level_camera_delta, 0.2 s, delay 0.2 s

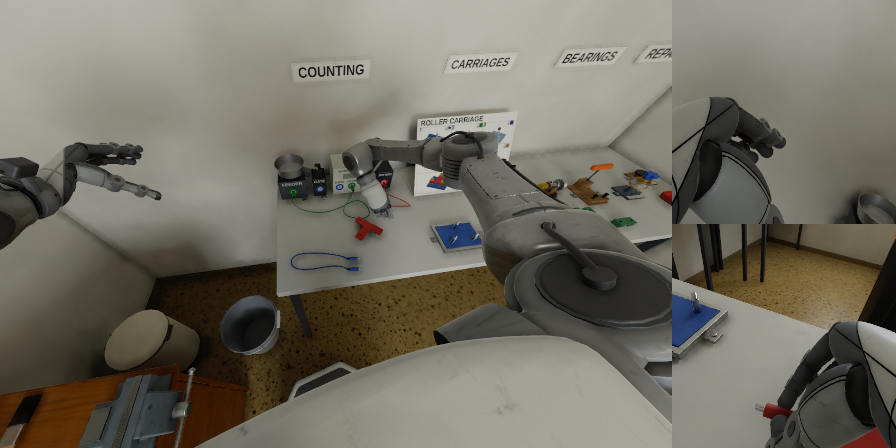R 190 612 550, 40 90 17, 24 7 -97, 0, tips 18 39 122, 19 62 123, 7 49 68, -11 47 60. L -392 289 371, 51 63 59, 60 24 -77, 104, tips 9 10 133, 25 -112 135, 7 -113 135, -11 -113 131. Base. Camera 677, 0 78 63, 100 0 0

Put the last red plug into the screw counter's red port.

R484501530501463502500t501506498i501494498m500499501r500500500 L500500500500500500500 B500500500
